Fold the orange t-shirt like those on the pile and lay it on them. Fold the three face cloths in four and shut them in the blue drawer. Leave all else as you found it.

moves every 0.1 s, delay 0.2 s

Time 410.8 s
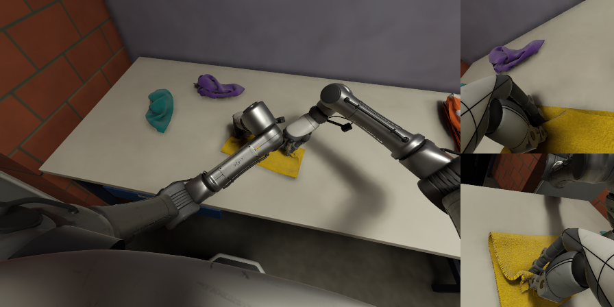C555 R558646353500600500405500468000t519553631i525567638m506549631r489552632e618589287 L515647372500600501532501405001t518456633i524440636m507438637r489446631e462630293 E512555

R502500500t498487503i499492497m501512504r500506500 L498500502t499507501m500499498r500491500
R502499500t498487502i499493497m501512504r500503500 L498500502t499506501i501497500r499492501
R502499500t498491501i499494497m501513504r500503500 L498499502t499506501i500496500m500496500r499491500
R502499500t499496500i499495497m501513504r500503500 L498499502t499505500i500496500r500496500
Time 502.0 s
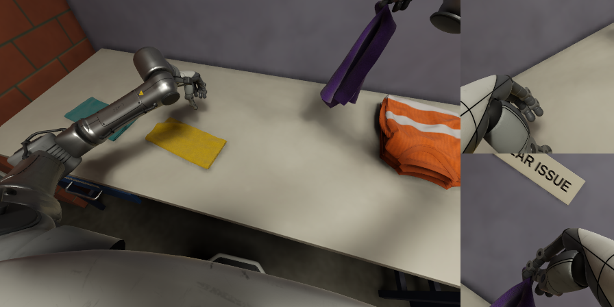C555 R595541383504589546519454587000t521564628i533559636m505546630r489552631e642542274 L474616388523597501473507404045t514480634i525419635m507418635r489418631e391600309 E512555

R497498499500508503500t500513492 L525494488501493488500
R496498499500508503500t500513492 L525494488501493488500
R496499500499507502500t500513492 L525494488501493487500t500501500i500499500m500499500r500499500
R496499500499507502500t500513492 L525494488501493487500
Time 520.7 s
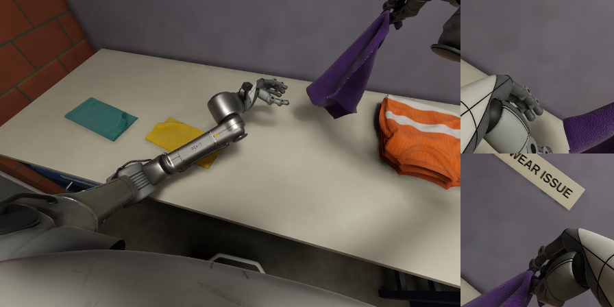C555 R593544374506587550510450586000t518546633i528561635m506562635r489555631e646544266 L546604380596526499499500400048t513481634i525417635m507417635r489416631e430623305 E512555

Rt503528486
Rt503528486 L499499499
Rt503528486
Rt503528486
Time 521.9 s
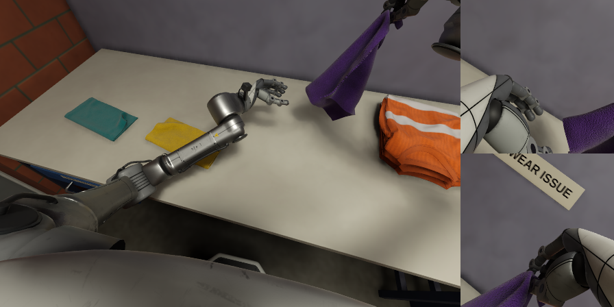C555 R593544374506587550510450586000t518546633i528561635m506561635r489555631e646544266 L545604380597526499499500400048t513481634i525417635m507417635r489416631e430623305 E512555

Rt503528486
Rt503528486
Rt503528486
Rt503528486
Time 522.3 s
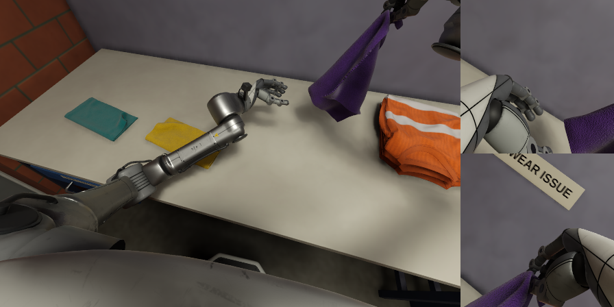C555 R593544374506587550510450586000t518546633i528561635m506561635r489555631e646544266 L545604380597526499499500400048t513481634i525417635m507417635r489416631e430623305 E512555

Rt503528486
Rt503528486
Rt503528486
Rt503528486
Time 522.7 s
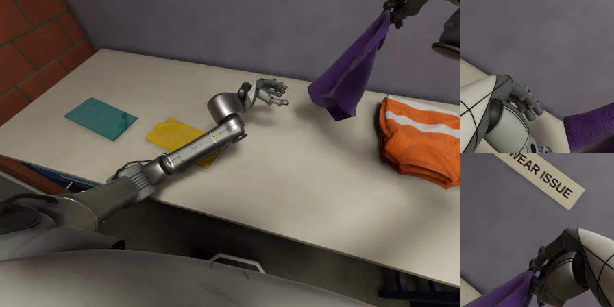C555 R593544374506587550510450586000t518546633i528561635m506561635r489555631e646544266 L545604380597526499499500400048t513481634i525417635m507417635r489416631e430623305 E512555

Rt503528486
Rt503528486
Rt503528486
Rt503528486
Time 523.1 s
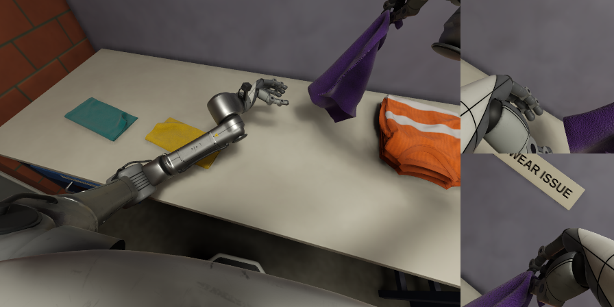C555 R593544374506587550510450586000t518546633i528561635m506561635r489555631e646544266 L545604380597526499499500400048t513481634i525417635m507417635r489416631e430623305 E512555

Rt503528486
Rt503528486
Rt503528486
Rt503528486
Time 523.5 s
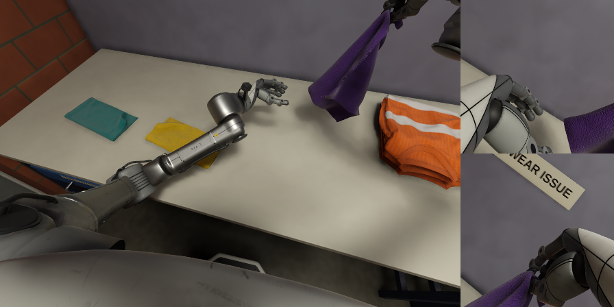C555 R593544374506587550510450586000t518546633i528561635m506561635r489555631e646544266 L545604380597526499499500400048t513481634i525417635m507417635r489416631e430623305 E512555

Rt503528486
Rt503528486
Rt503528486
Rt503528486
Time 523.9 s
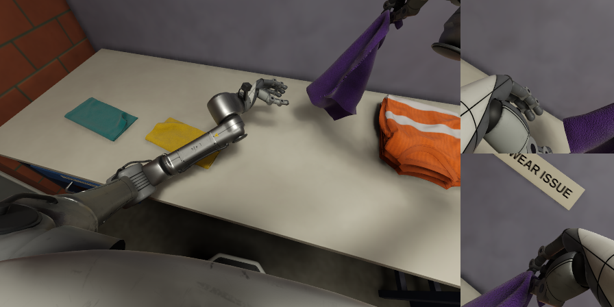C555 R593544374506587550510450586000t518546633i528561635m506561635r489555631e646544266 L545604380597526499499500400048t513481634i525417635m507417635r489416631e430623305 E512555

Rt503528486
Rt503528486
Rt503528486
Rt503528486
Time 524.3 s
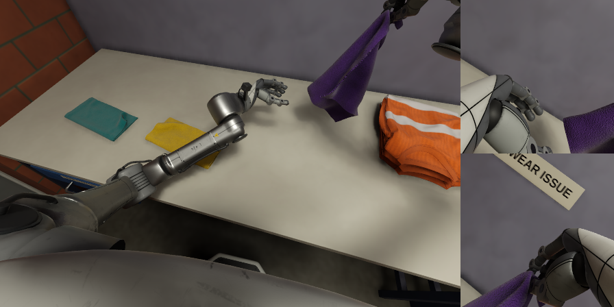C555 R593544374506587550510450586000t518546633i528561635m506561635r489555631e646544266 L545604380597526499499500400048t513481634i525417635m507417635r489416631e430623305 E512555

Rt503528486
Rt503528486
Rt503528486
Rt503528486
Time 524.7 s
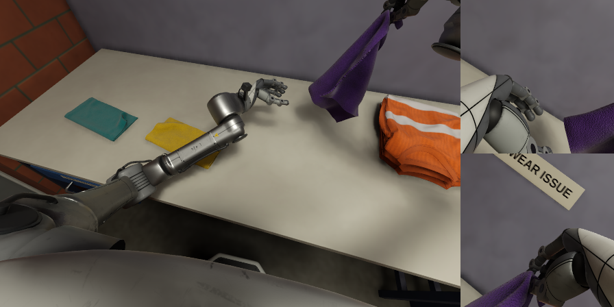C555 R593544374506587550510450586000t518546633i528561635m506561635r489555631e646544266 L545604380597526499499500400048t513481634i525417635m507417635r489416631e430623305 E512555

Rt503528486
Rt503528486
Rt503528486
Rt503528486
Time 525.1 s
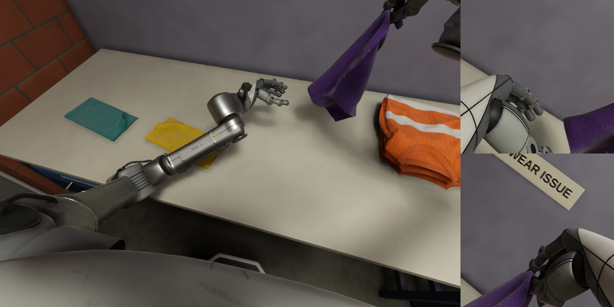C555 R593544374506587550510450586000t518546633i528561635m506561635r489555631e646544266 L545604380597526499499500400048t513481634i525417635m507417635r489416631e430623305 E512555

Rt503528486
Rt503528486
Rt503528486
Rt503528486
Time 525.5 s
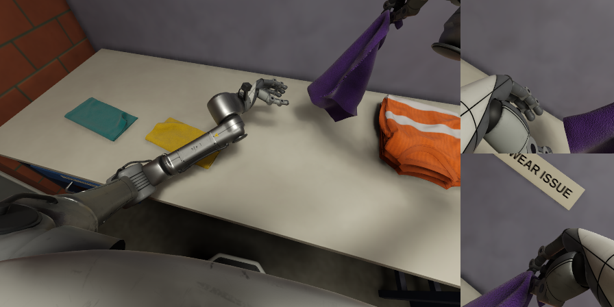C555 R593544374506587550510450586000t518546633i528561635m506561635r489555631e646544266 L545604380597526499499500400048t513481634i525417635m507417635r489416631e430623305 E512555

Rt503528486
Rt503528486
Rt503528486
Rt503528486
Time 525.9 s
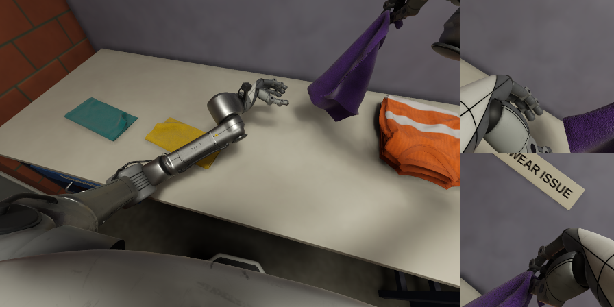C555 R593544374506587550510450586000t518546633i528561635m506561635r489555631e646544266 L545604380597526499499500400048t513481634i525417635m507417635r489416631e430623305 E512555

Rt503528486
Rt503528486
Rt503528486
Rt503528486
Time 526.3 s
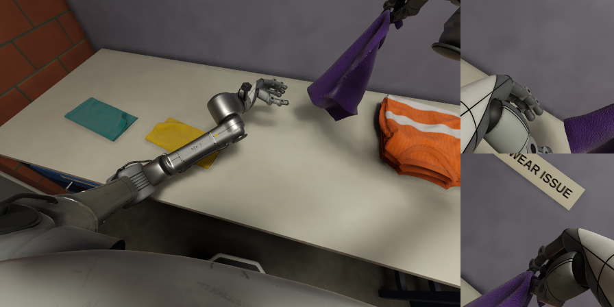C555 R593544374506587550510450586000t518546633i528561635m506561635r489555631e646544266 L545604380597526499499500400048t513481634i525417635m507417635r489416631e430623305 E512555

Rt503528486
Rt503528486
Rt503528486
Rt503528486
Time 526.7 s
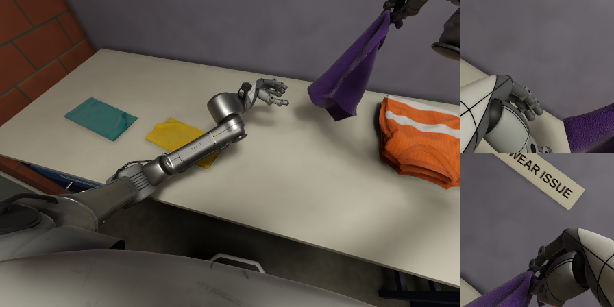C555 R593544374506587550510450586000t518546633i528561635m506561635r489555631e646544266 L545604380597526499499500400048t513481634i525417635m507417635r489416631e430623305 E512555

Rt503528486
Rt503528486
Rt503528486
Rt503528486 L500494493502498501500
Rt503528486 L500487485504496502500i500501500m500501500r500501500e506506493
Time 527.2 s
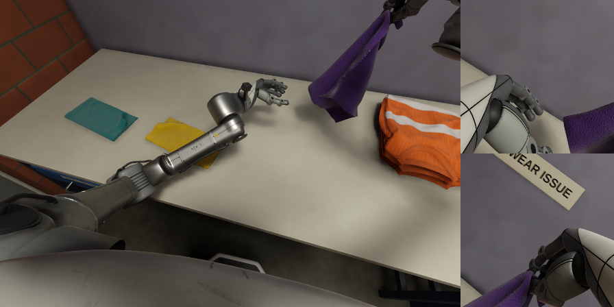C555 R593544374506587550510450586000t518546633i528561635m506561635r489555631e646544266 L545604380597526499499500400048t513481634i525417635m507417635r489416631e430623305 E512555

Rt503528486 L502479476507495503500
Rt503528486 L503474470510494504500t500499500
Rt503528486 L505473468511492504500t500497500i500501500r500501500
Rt503528486 L506474470511492504500t500492499i500504500m500501500r500502500
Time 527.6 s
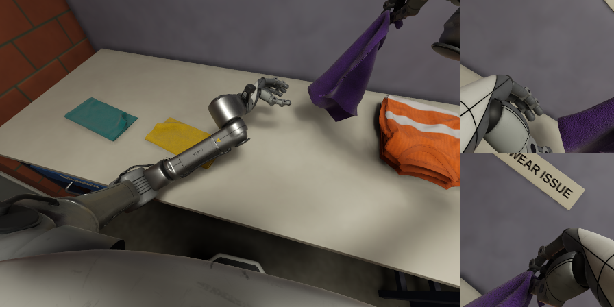C555 R593544374506587550510450586000t518546633i528561635m506561635r489555631e646544266 L546598373595529507505508400048t513481634i525417635m507418635r489417631e434627300 E512555

Rt503528486 L507478474511492504500t500499500i500501500m500499500e519506493
Rt503528486 L509481478511492504500t500495500i500503500m500502500r500502500e513500502
Rt503528486 L510485482511492504500t500502500i501500500e511496506
Rt503528486 L511489485511493504500i500501500e510494508
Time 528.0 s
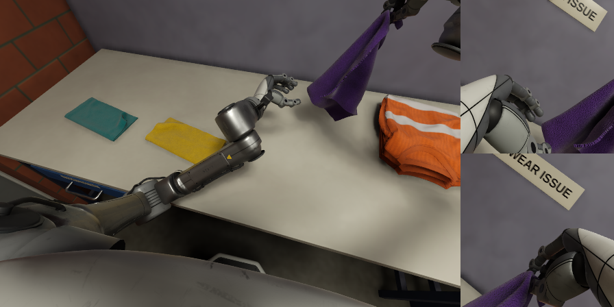C555 R593544374506587550510450586000t518546633i528561635m506561635r489555631e645544266 L548588363591533524516524404042t514477634i525420635m507418635r489418631e442630296 E512555

Rt503528486 L512494489508495503500e509494509
Rt503528486 L513497493505497502500e509494510
Rt503528486 L514499496e507492513
Rt503528486 L515499498501500500500e505488517
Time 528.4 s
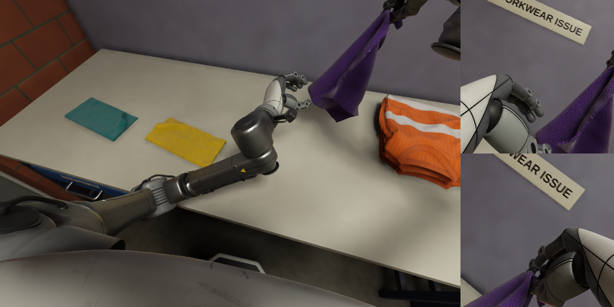C555 R593544374506587550510450586000t518546633i528561635m506561635r489555631e645544266 L553585358587533537524538411042t514478634i525421635m506420635r489419631e446628299 E512555

Rt503528486 L515500500e505486519
Rt503528486 L516500502e508488515
Rt503528486 L514500503e510493509
Rt503528486 L510500503e509496504
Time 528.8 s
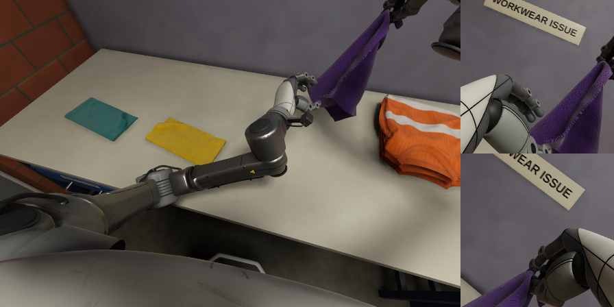C555 R593544374506587550510450586000t518546633i528561635m506561635r489555631e645544266 L560585358586533539525539411042t514478634i525421635m506420635r489419631e449623306 E512555

Rt503528486 L505500502e505498502
Rt503528486 Le502498501
R498499499t503528486
Rt503528486
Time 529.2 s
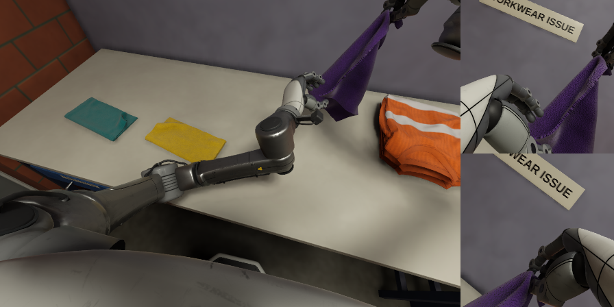C555 R593544374506587550510450586000t518546633i528561635m506561635r489555631e645543266 L565586359586533538524539411042t514478634i525421635m506420635r489419631e452622307 E512555

Rt503528486
Rt503528486
Rt503528486
Rt503528486 L498498499
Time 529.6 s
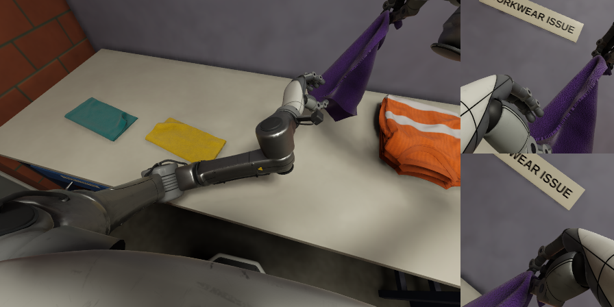C555 R593544374506587550510450586000t518546633i528561635m506561635r489555631e645544266 L565586359586533538524539411042t514478634i525421635m506420635r489419631e452622307 E512555

Rt503528486
Rt503528486
Rt503528486
Rt503528486
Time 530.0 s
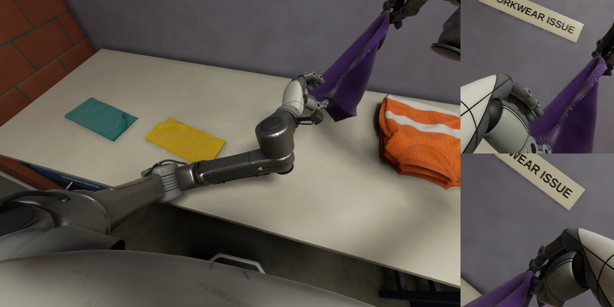C555 R593544374506587550510450586000t518546633i528561635m506561635r489555631e645544266 L564585359586533538524539411042t514478634i525421635m506420635r489419631e452622307 E512555

Rt503528486
Rt503528486
Rt503528486 L499499500i500499500
Rt503528486 L501500500i500499500
Rt503528486 L504501501i501500500
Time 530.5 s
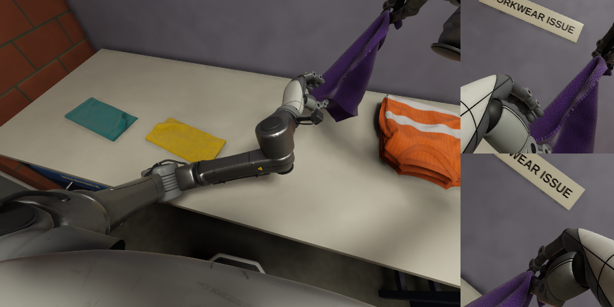C555 R593544374506587550510450586000t518546633i528561635m506561635r489555631e645544266 L564585359586533538524539411042t514478634i525421635m506420635r489419631e452622307 E512555

Rt503528486 L508502503i500501500
Rt503528486 L510503504r500501500
Rt503528486 L510503504t500495500i499503500m500501500
Rt503528486 L510502504t500501500i500501500m500499500
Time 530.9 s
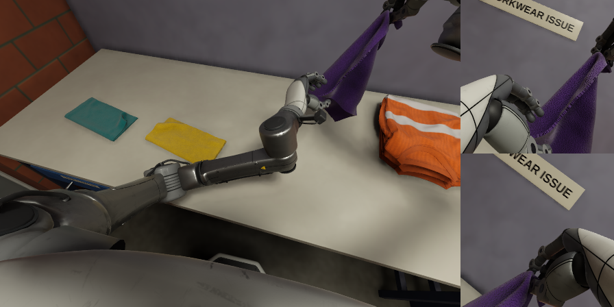C555 R593544374506587550510450586000t518546633i528561635m506561635r489555631e645544266 L568587361586533538524539411042t514478634i525421635m506420635r489419631e455622307 E512555

Rt503528486 L510502504t500501500i500499500m500500501e509496504
Rt503528486 L510503503t500501500i500499500m500501500e509496504
Rt503528486 L510503504e509497502
Rt503528486 L509502504e509497501
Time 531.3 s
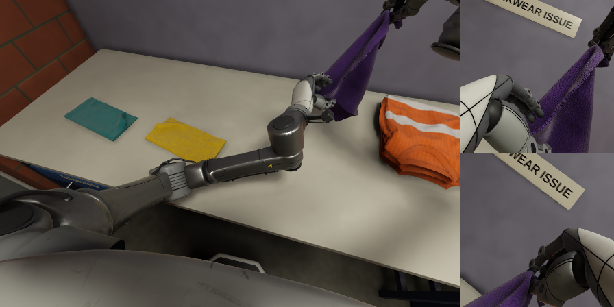C555 R593544374506587550510450586000t518546633i528561635m506561635r489555631e645544266 L573588363586533538524539411041t514478634i525421635m506420636r489420631e458621307 E512555

Rt503528486 L507501502e507497501
Rt503528486 L504501501e505498501
Rt503528486 L501500500e503498501
Rt503528486
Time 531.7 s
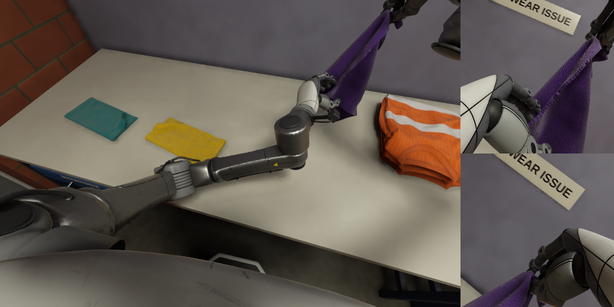C555 R593544374506587550510450586000t518546633i528561635m506561635r489555631e645544266 L577589364586533538524539411040t514477634i525421635m506421635r489420631e461620308 E512555

Rt503528486
Rt503528486
Rt503528486 Lt500499500i500502500m500502500r500503500
Rt503528486 Li500501500m500500501r500504500
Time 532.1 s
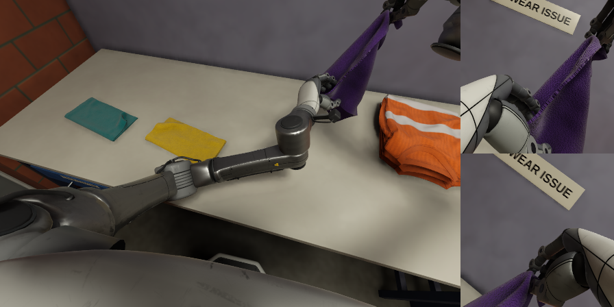C555 R593544374506587550510450586000t518546633i528561635m506561635r489555631e645544266 L577590364586533538524539411040t514477634i525421635m506421635r489420631e461620308 E512555

Rt503528486 Lt501490499i500506499m500502500
Rt503528486 Lt500499500i500502500
Rt503528486 Lt500499500
Rt503528486 Lt500490498i500506499m500505499
Rt503528486 Lt500500501i500501500m500502500r500502500
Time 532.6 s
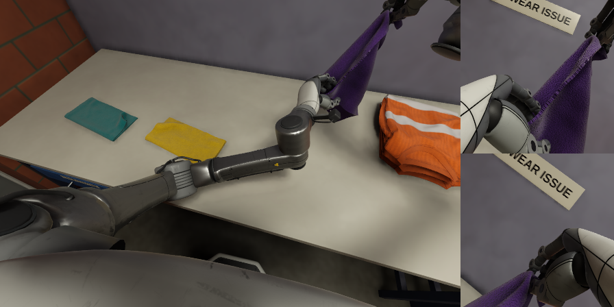C555 R593544374506587550510450586000t518546633i528561635m506561635r489555631e645544266 L577590364586533538524539411032t515473633i525425635m506423635r489424631e461620308 E512555

Rt503528486 Lr500504500
Rt503528486 Lt500495499i500504500m500502500r500507500
Rt503528486 Lt500499500i500501500m500501500r500501500
Rt503528486 Lt500494499i500502500m500501500r500502500
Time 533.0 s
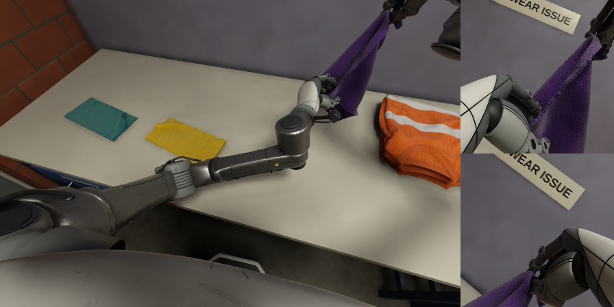C555 R593544374506587550510450586000t518546633i528561635m506561635r489555631e645544266 L577590364586533538524539411028t515471634i525427635m506426635r489428631e461620308 E512555

Rt503528486 Lt499504501i500498500m500501500r500498500
Rt503528486 Lt500501501i500501501r500502500
Rt503528486 Lt499502500i500500501r500502500
Rt503528486 Lt501491498i500505499m500502500r500504500
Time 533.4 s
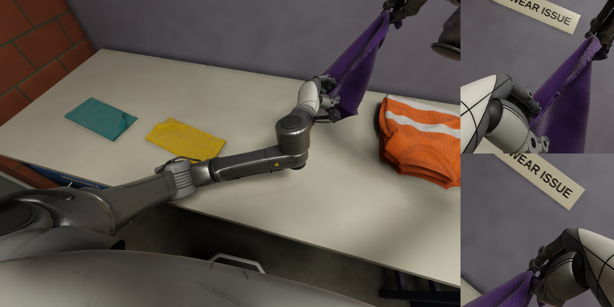C555 R593544374506587550510450586000t518546633i528561635m506561635r489555631e645544266 L577590364586533538524539411025t515469634i525429636m506428635r489429631e461620308 E512555

Rt503528486 Lt500498500i500502499m500501500r500501500
Rt503528486 Lt500499500i500503499m500499500r500501500
Rt503528486 Lt500492498i499506499m500502500r500503500
Rt503528486 Lt500501501i500500501m500501501r500502500
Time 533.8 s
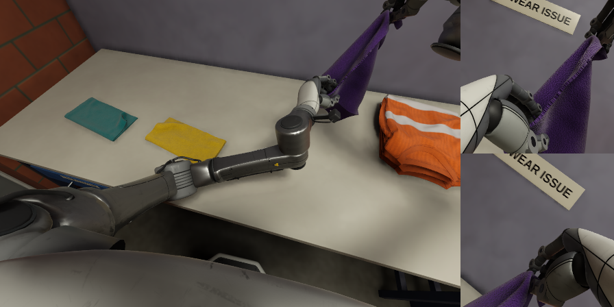C555 R593544374506587550510450586000t518546633i528561635m506561635r489555631e645544266 L577590364586533538524539411019t516466634i525432635m506429635r489432631e461620308 E512555

Rt503528486 Lt500500501i500501501m500504501r500502500
Rt503528486 Lm500505500
Rt503528486 Lt501492498i500505499m500503499r500503500
Rt503528486 Lt500501500i500501500m500501500r500502500
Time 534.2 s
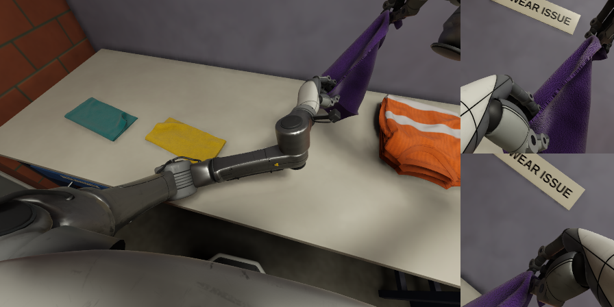C555 R593544374506587550510450586000t518546633i528561635m506561635r489555631e645544266 L577590364586533538524539411015t516465634i524434636m506432636r489434631e461620308 E512555

Rt503528486 Lt500498500i500503500m500503500r500503500
Rt503528486 Lt500496499i500503499m500502499r500504500
Rt503528486 Lt502481493i499510496m500505497
Rt503528486 Lt503471487i498516493m500508496r500503500
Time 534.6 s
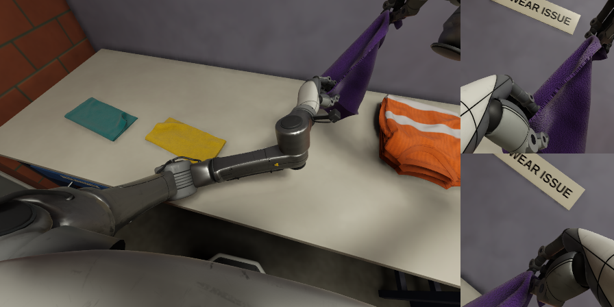C555 R593544374506587550510450586000t518546633i528561635m506561635r489555631e645544266 L577590364586533538524539411008t517461634i524438635m506436635r489438631e461620308 E512555

Rt503528486 Lt503473487i498515493m500508497
Rt503528486 Lt503474488i497515494
Rt503528486 Lt503475488r500501500
Rt503528486 Lt503474487i497516493m499506498
